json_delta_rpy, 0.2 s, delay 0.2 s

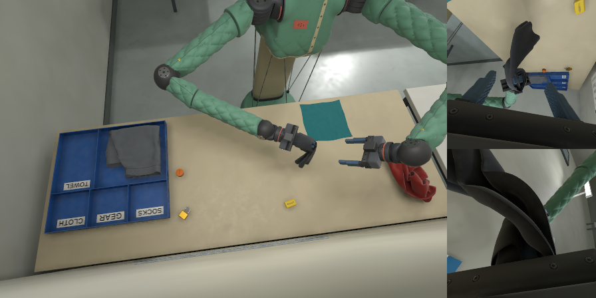R 753 -132 337, 53 83 17, -80 42 44, 5. L 817 -31 383, -38 -59 -71, 84 -54 0, 85. Base. Camera 1086 -522 1237, -37 3 -93, 13 99 -2

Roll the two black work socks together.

{"right": {"position": {"x": -0.4, "y": 0.7, "z": -1.3}, "rotation": {"roll": 4.2, "pitch": -2.3, "yaw": -0.1}, "grip": 0.06}}
